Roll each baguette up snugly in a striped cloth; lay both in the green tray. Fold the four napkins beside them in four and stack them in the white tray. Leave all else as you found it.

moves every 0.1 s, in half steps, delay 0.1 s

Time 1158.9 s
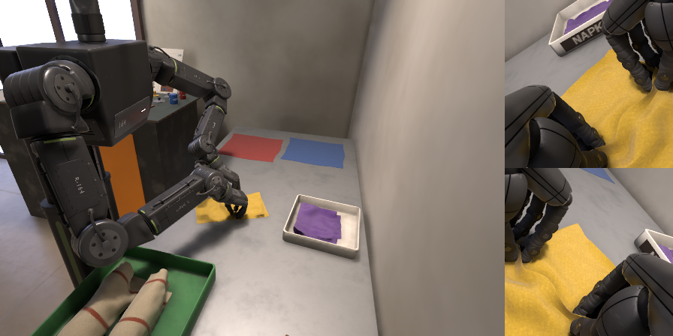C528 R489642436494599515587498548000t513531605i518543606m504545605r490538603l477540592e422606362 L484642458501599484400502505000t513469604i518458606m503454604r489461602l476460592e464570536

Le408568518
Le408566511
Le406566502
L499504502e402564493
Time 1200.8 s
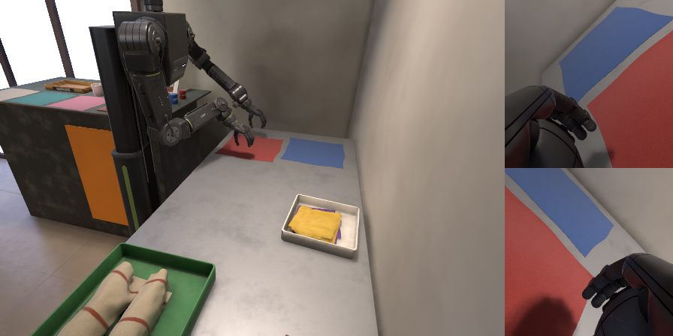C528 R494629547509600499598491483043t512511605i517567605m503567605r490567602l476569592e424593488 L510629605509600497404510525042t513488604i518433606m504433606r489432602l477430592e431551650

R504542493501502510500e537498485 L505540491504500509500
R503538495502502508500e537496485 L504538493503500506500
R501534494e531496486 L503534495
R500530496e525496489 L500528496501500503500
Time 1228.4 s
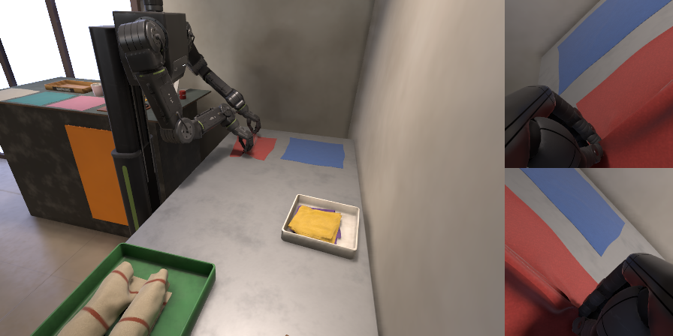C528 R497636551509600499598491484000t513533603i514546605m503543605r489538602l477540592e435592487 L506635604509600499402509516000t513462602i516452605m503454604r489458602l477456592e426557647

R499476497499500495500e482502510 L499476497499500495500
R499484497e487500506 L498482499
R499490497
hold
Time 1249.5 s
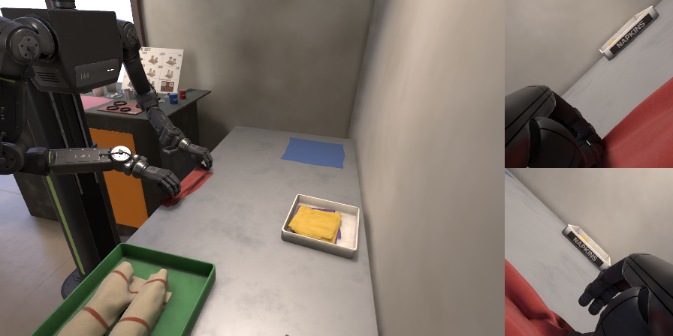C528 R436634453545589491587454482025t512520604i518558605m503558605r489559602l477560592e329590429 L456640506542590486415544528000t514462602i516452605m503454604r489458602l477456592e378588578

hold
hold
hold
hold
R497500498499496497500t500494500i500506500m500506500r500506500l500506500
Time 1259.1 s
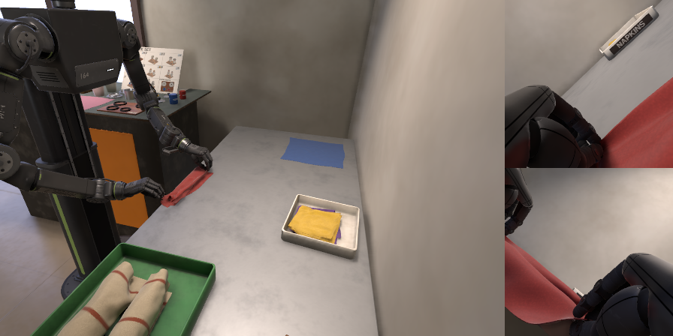C528 R421642461578561510561421508001t513530605i518543606m503545606r489545602l476547592e335585411 L456640506542590486415544528000t514462602i516452605m503454604r489458602l477456592e378587578

Rt500507499m500495499r500495500l501495500
Rt500509499m500496499r500496500
Rt500510497m500497498
Rt502519493i499491497m501494497
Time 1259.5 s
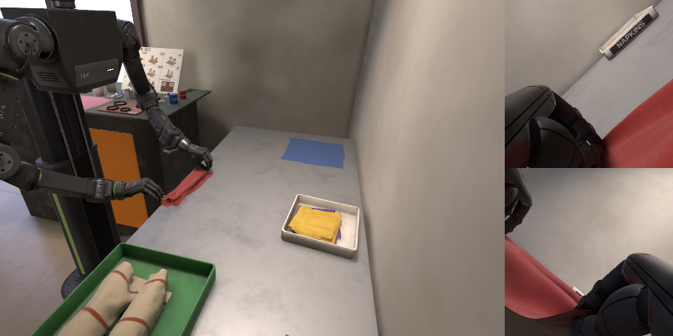C528 R421643461578562510561421507000t512532606i518543606m503541606r489539602l477541592e335585412 L456640506542590486415544528000t514462602i516452605m503454604r489458602l477456592e378587578

Rt503529487i498484493m501491495
Rt503530487m501490495
hold
hold
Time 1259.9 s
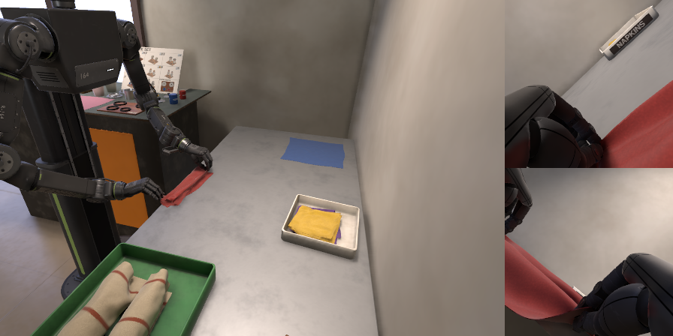C528 R421642461578562510561421507000t512535605i517543606m504541607r489538602l477540592e335585412 L456640506542590486415544528000t514462602i516452605m503454604r489458602l477456592e378587578

hold
hold
Rm498490494
hold
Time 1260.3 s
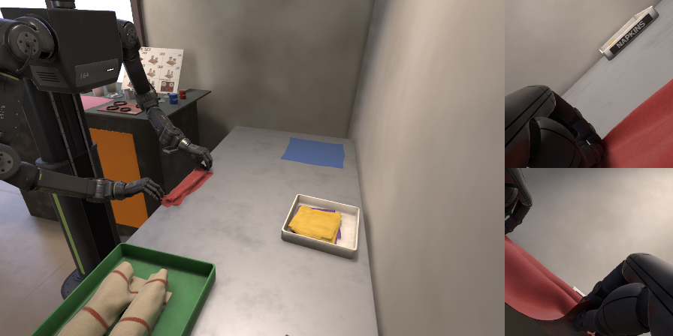C528 R421642461578562510561421507000t513535606i518543606m506541607r489538602l477540592e335585412 L456640506542590486415544528000t514462602i516452605m503454604r489458602l477456592e378587578

hold
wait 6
Lt501487494i501512495m500502499r500498500l500499500
Lt500499499i501503498m500496500r500492500l499494501
Lt499512502i501493500m500490501r500489500l499489500
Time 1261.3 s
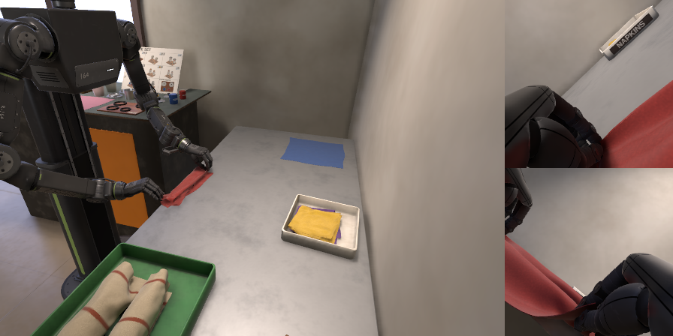C528 R421642461578562510561421507000t511536605i517543606m502540606r489538602l477540592e335585412 L456640506542590486415544528000t514462602i518452605m503454604r489457602l477455592e378587578

Lt499518503i500490500m500488502r500486500l500489500
Lt499517502i500490500r500491500
Lt500509501i500495500r500494500l501494500
Lt500503500
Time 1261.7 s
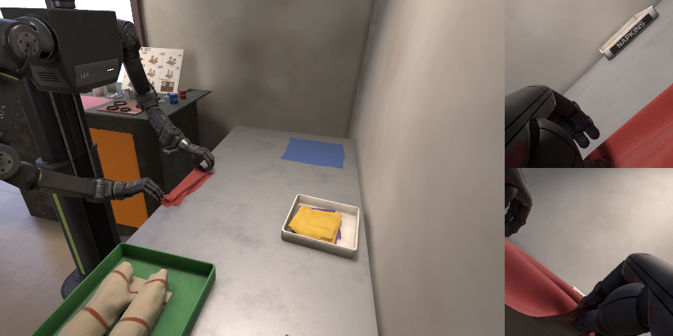C528 R421642461578562510561421507000t511536605i517543606m502540606r489538602l477540592e335585412 L456640506542590486415544528023t513478604i518442605m503443605r489443602l477444592e378587578

hold
hold
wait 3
L498490503
L497482505499502497500e507494516
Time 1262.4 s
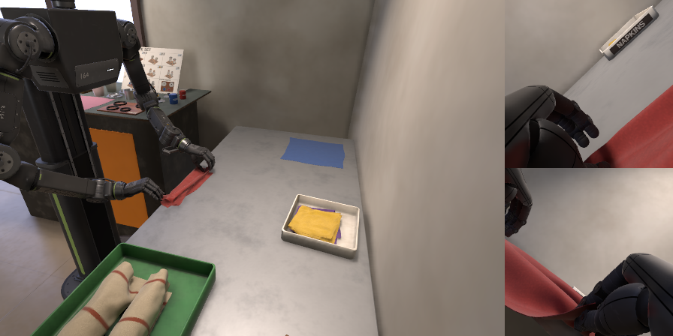C528 R421642461578562510561421507000t511536605i517543606m502540606r489538602l477540592e335585412 L456640506542590486415544528025t513479604i518442605m503442606r489441602l477440592e378587578

L498472508499504497500
L498466508499504495500
L498466508498504496500
L498470508498504496500
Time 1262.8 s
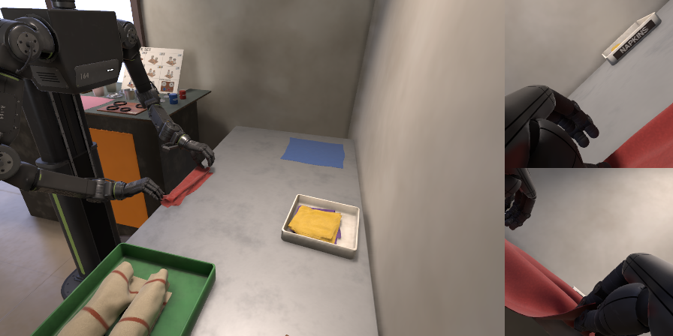C528 R421642461578562510561421507000t511536605i517543606m502540606r489538602l477540592e335586412 L456635507543589485416546529025t513480604i518442605m503442606r489441602l477440592e379586581

L497480505
hold
L499496502
hold
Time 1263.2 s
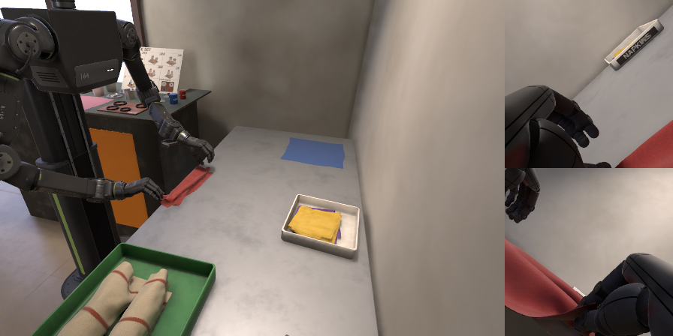C528 R421642461578562510561421507000t511536605i517543606m502540606r489538602l477540592e335586412 L456632507544588484417547530025t513480604i518442605m503442606r489441602l477440592e379585584

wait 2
L497498505501502498500t500503500i500497500m500497500r500497500l500496500
L494498510499506497500t500508500i500492500m500491500r500492500l500491500
L491496520497510494500t500513500i500487500m500486499r500488500l500486500
L487496530494514490500t500517500i500484500m500484499r500486500l500487499
L481494540494518487500t500518500i500483500m500483500r500483500l500488497
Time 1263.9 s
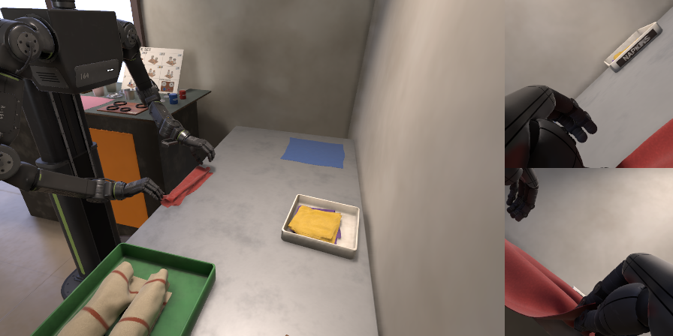C528 R421642461578562510561421507000t511536605i517543606m502540606r489538602l477540592e335586412 L455632509545588482418548532041t513487604i518434605m503433605r489434603l477430592e379584586

L479492548491522483500l500491496
L476494553490526482500e452470539
L474500556490530482500e464466541
L472508551491530483500e508456553
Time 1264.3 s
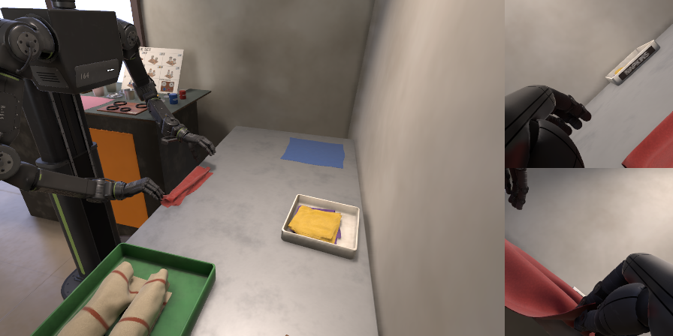C528 R421642461578562510561421507000t511536605i517543606m502540606r489538602l477540592e335586412 L453630516550582473427557538075t513504604i518417605m503417605r489417603l477420590e372579593

L472516544490532485500e553448559
L474522536487532483500
L478526529484534484500
L478532522484532484500
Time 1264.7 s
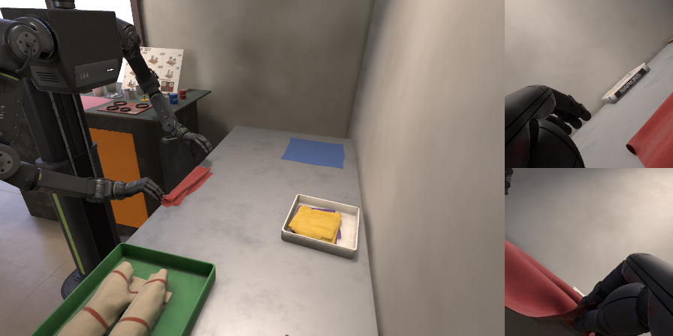C528 R421642461578562510561421507000t511536605i517543606m502540606r489538602l477540592e335586412 L448632523552575460441566546076t513505604i518417605m503417605r489417603l478419589e377572602

L479534516483532485500
L481532509487528487500e556502484
L485526505489524491500e554502483
L490520506492516493500e549500485
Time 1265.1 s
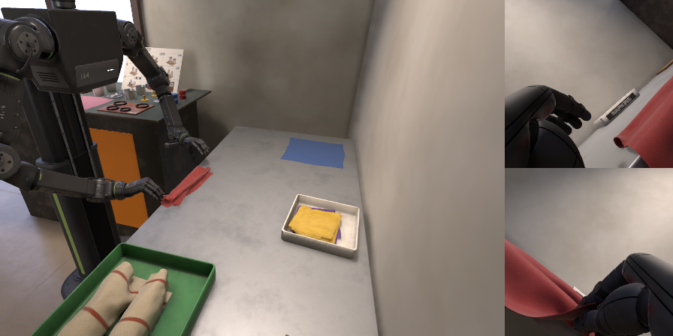C528 R421642461578562510561421507000t511536605i517543606m502540606r489538602l477540592e335586412 L445637526550566444456575549076t513505604i518417605m503417605r489417603l478419589e388570602

L494514503494510494500e538500487
L496506502498506496500
L497502501
hold
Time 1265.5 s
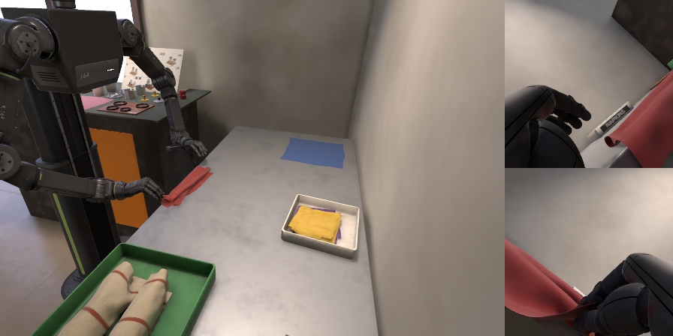C528 R421642461578562510561421507000t511536605i517543606m502540606r489538602l477540592e335585412 L444640526548561437463579549076t513505604i518417605m503417605r489417603l478419589e395570600

hold
hold
L500502493497504501500t500502500i500497500m500497500r500497500l499495498e523498493
L502504489497510498500t500505499i500495499m500495500r500494500l499494497e547496484
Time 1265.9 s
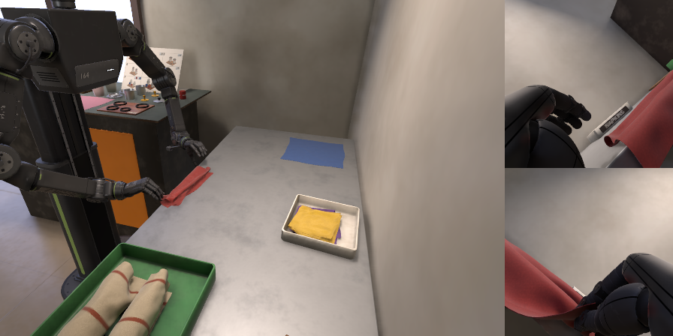C528 R421642461578562510561421507000t511536605i517543606m502540606r489538602l477540592e335585412 L444640527548561437463579549076t513505604i518417605m503416605r489417603l478419589e395569600

L505508484495518497500l499494497e580492466
L507510483493522496500e598488451
L513510482495520497500e591490449
L515508483498514496500e566494455
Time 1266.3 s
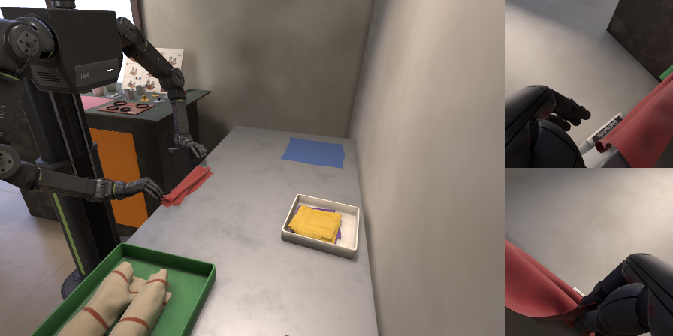C528 R421642461578562510561421507000t511536605i517543606m502540606r489538602l477540592e335585412 L444642524542558431469581549081t513509603i518415606m503412605r489411603l476413586e406569595

L513504482e539498470
L508502482
L503502479
L501502479
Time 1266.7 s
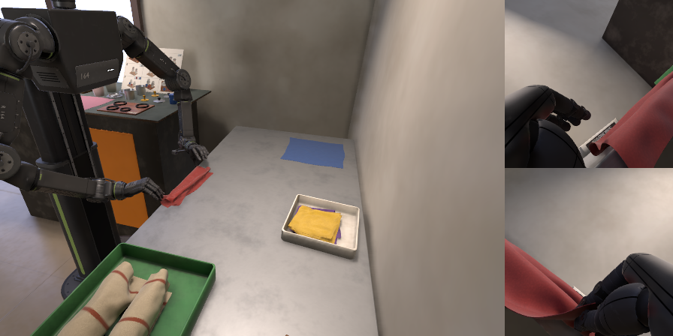C528 R421642461578562510561421507000t511536605i517543606m502540606r489538602l477540592e335586412 L446642521540557428472582550081t513510603i518415606m503412605r489411603l476413586e414568589

L497502477
L494500478
L493498477
L493498477
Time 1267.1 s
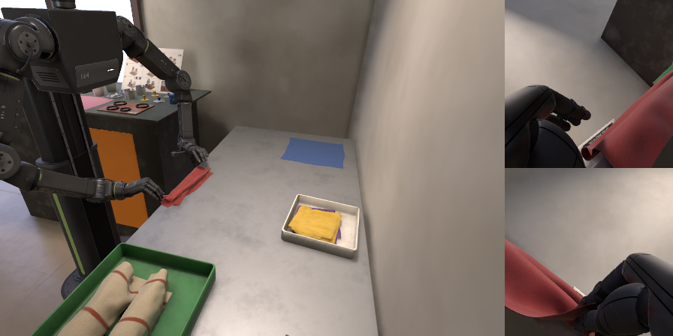C528 R421643461578562510561421507000t511536605i517543606m502540606r489538602l477540592e335586412 L446643517540557428472582550081t513510603i518415606m503412605r489411603l476413586e415569587

L493498477
L492498479
L491498481
L490498482
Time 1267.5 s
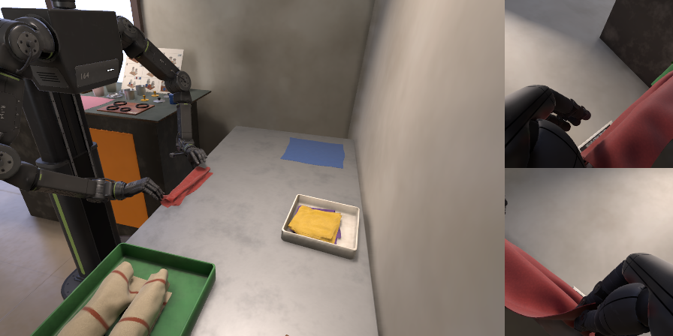C528 R421643461578562510561421507000t511536605i517543606m502540606r489538602l477540592e335586412 L445643513540557428472582550081t513510603i518415606m503412605r489411603l476413586e415570586

L490496485500498500500
L488492488500496500500
L489488491500496500500
L488486493500496500500
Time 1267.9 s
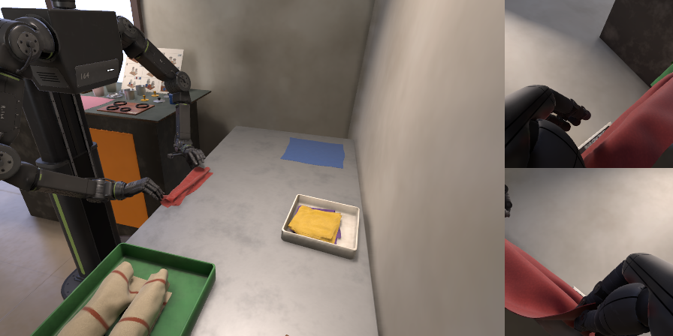C528 R421643461578562510561421507000t511536605i517543606m502540606r489538602l477540592e335586412 L444642511541557429472582550081t513510603i518415606m503412605r489411603l476413586e415570586

L490486497500496500500
L492486498500494500500
L494486499
hold
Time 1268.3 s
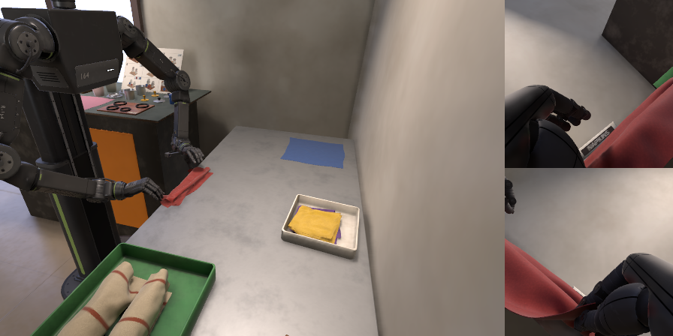C528 R421643461578562510561421507000t511536605i517543606m502540606r489538602l477540592e335586412 L443640510543558430470582549081t513510603i518415606m503412605r489411603l476413586e414570588

L496494500
L497496501
hold
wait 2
L497498501500496500500t500491501i500503500m500505500r500505500l500504502
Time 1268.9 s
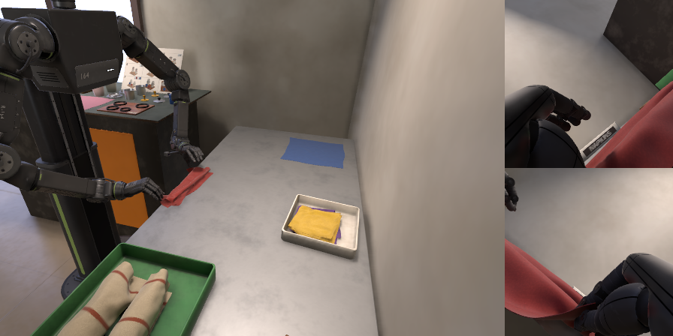C528 R421642461578562510561421507000t511536605i517543606m502540606r489538602l477540592e335586412 L442639510543558431470582549081t513510603i518415606m503412605r489411603l476413586e414569589

L495498501500492500500t500485501i500508500m500511500r500510500l500508504
L491496504500488500500t500486501i500507499m500511500r500511499l500508504
L487494506500482500500t500494500i500505499m500511500r500510499l500507503
L487494511500478500500t500495500i500506499m500505500r500504500l501508502
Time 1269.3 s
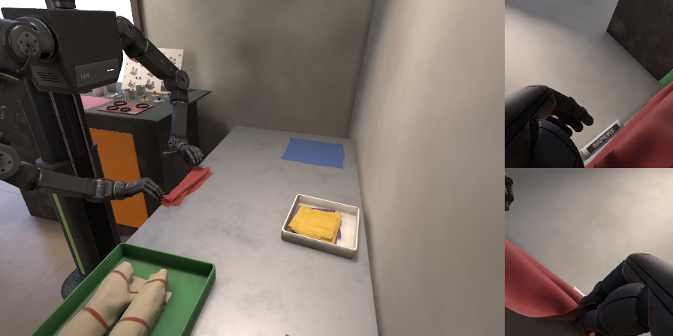C528 R421643461578562510561421507000t511536605i517543606m502540606r489538602l477540592e335586412 L442639511546558433467582547059t513495605i518424606m503423605r489422602l476420590e413569589

L485496510502478501500t500497500i500503500m500505500r500506500l501503501
L488498509502480501500i500503500l500503500
L490500506502486501500t500494500r500507500l500505500
Lt500499500r500501500l500501500
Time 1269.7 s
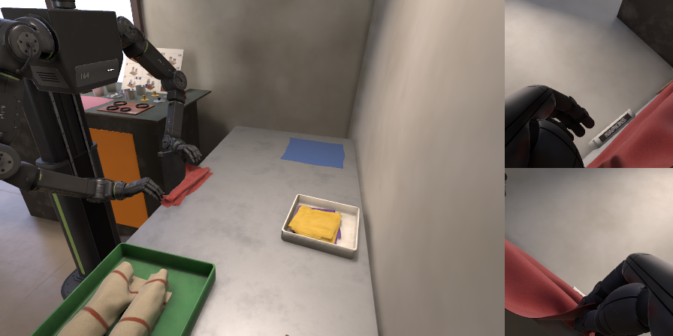C528 R421642461578562510561421507000t511536605i517543606m502540606r489538602l477540592e335586412 L440638513554558439461581544051t513492605i517428606m503429606r489429602l477427592e409570591

L497500501500496500500t500494500i500503500m500503500r500504500l500504500
Lt500502500i500501500m501500500r500498500l500498500
Lt500503500
Lm500499500
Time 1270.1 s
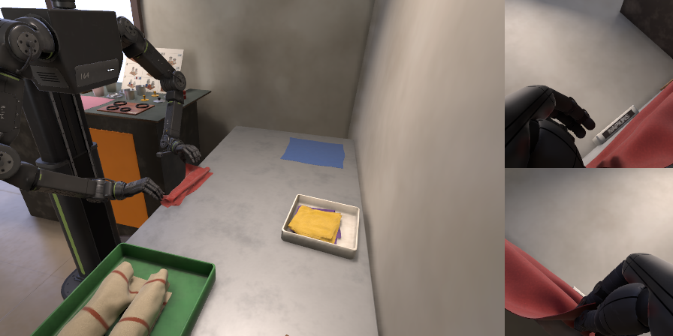C528 R421642461578562510561421507000t511536605i517543606m502540606r489538602l477540592e335586412 L440638513555559441460581543046t513489605i517430606m504430606r489431602l477429592e408571591

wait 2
L497498501t500498500i500501500m500502500r500502500l500502500
L497500501502498501500t500495500i500504500m500505500r500505500l500505500
L495502501502496501500m500505500l500505500
L494504503502494501500t500496500i500505500m500505500r500505500l500505500
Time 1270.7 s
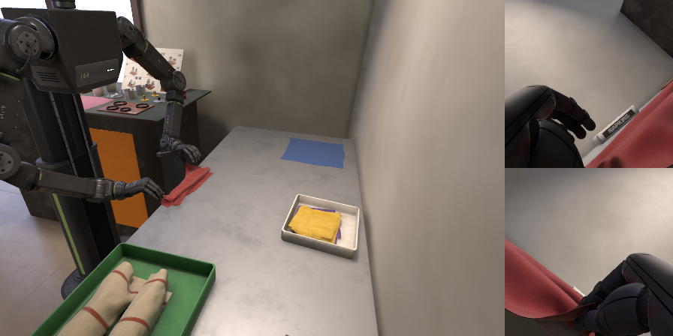C528 R421642461578562510561421507000t511536605i517543606m502540606r489538602l477540592e335586412 L440638513555559441459581543044t513489605i517432606m503433606r489432602l477431592e408571591

L492506505502494501500t500496500i500505500m500506500r500505500l500505500
L492506505502492501500t500496500i500506500m500506500r500505500l500505500
L491506504502492501500t500496500i500506500m500506500r500505500l500505500
L491506504502492501500t500496500i500506500m500506500r500505500l500505500
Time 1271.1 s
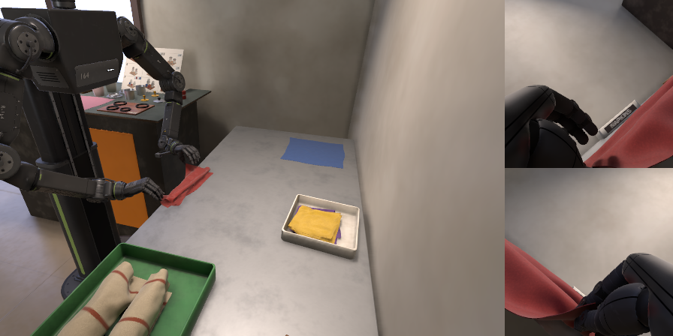C528 R421642461578562510561421507000t511536605i517543606m502540606r489538602l477540592e335586412 L439639514557560444457580542032t513484605i517439606m503440606r489438602l477437592e407571591

L492506505500492500500t500495500i500507500m500506500r500505500l500505500
L492506505500494500500t500495500i500507500m500506500r500505500l500505500
L492506505502494501500t500494500i500507500m500506500r500505500l500505500
L492506505502492501500t500494500i500507500m500506500r500505500l500505500
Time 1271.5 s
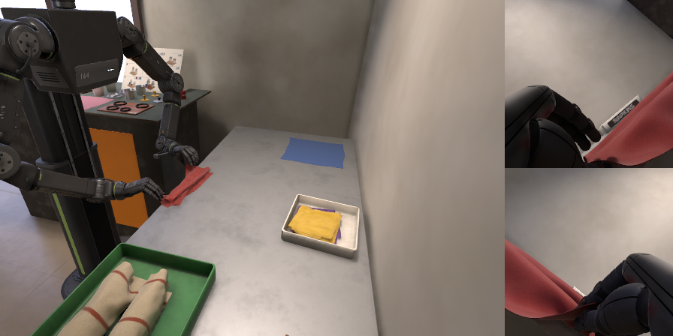C528 R421642461578562510561421507000t511536605i517543606m502540606r489538602l477540592e335586412 L438641515559560446455580540019t513479605i517447606m503447606r489445602l477443592e405573591

L492506505502492501500t500495500i500507500m500506500r500505500l500505500
L492506505502492501500t500494499i500507499m500506499r500505500l500505500
L494504503t500494500i500507499m500506500r500505500l500505500
L495504501t500495500i500506499m500506500r500505500l500505500
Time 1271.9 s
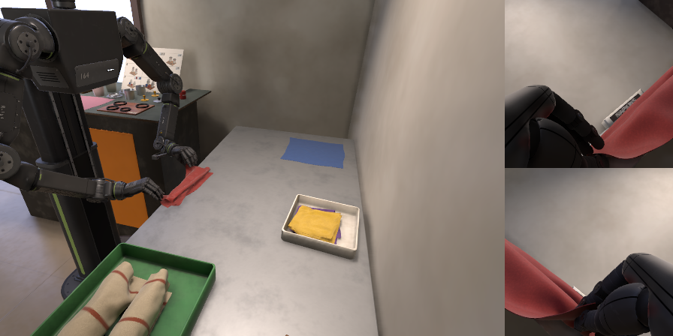C528 R421642461578562510561421507000t511536605i517543606m502540606r489538602l477540592e335586412 L437642516561561450453579539004t513472604i517456606m503455605r489451602l477450592e404573591

L497502501500498500500t500495500i500505499m500505500r500505500l500505500
Lt500494500m500505500r500505500l500505500
Lt500493499m500503499r500506500l500505500
Lt500494499r500506500l500505500
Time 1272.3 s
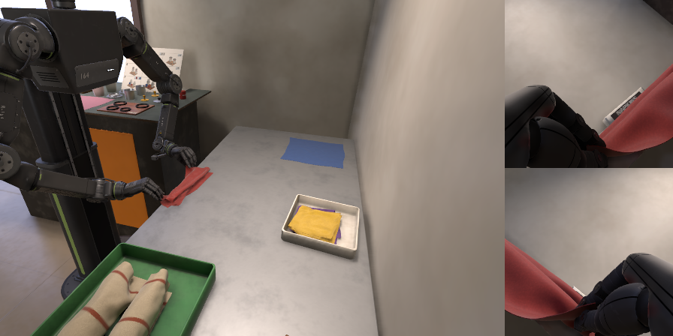C528 R421642461578562510561421507000t511536605i517543606m502540606r489538602l477540592e335586412 L437642516561561451452579539000t512470606i518458605m503461606r489457602l477456592e404574590

Lt501485495i499508497m501504498
Lt503477491i498513495m501506497
Lt504472487i498516493m501508496
hold
Lm501507496
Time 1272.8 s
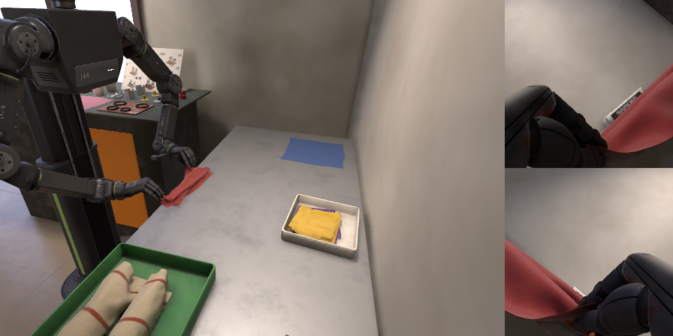C528 R421642461578562510561421507000t511536605i517543606m502540606r489538602l477540592e335586412 L437642516561561451452579539000t511467605i519460605m503462605r489462602l477460592e403574590

hold
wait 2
R500494500 L498492499
R503486499 L501486498
R506474497499502502500 L504474498502498501500
